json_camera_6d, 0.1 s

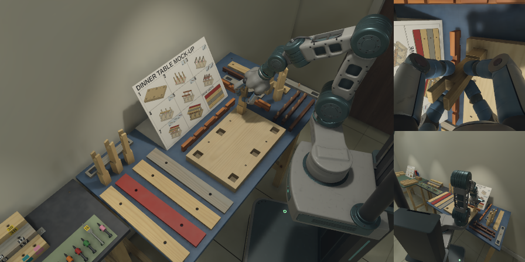R 196 -154 1336, -35 37 86, 5 93 -37, 24, tips 0 -22 156, 22 0 156, 0 21 156, -21 0 156. Base. Camera 1881, 0 -65 -76
{"arm": {"position": [0.196, -0.154, 1.336], "rotation": [0.936, 0.085, 0.342, 0.052, 0.927, -0.372], "gripper": 0.024, "thumb": [0.000, -0.022, 0.156], "index": [0.022, 0.000, 0.156], "middle": [0.000, 0.021, 0.156], "ring": [-0.021, 0.000, 0.156]}, "base": [0.000, 0.000, 0.000]}

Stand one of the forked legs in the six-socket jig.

{"arm": {"position": [0.196, -0.153, 1.336], "rotation": [0.936, 0.085, 0.343, 0.052, 0.927, -0.372], "gripper": 0.010, "thumb": [0.000, -0.012, 0.152], "index": [0.005, -0.001, 0.148], "middle": [0.000, 0.004, 0.148], "ring": [-0.004, -0.001, 0.148]}, "base": [0.000, 0.000, 0.000]}
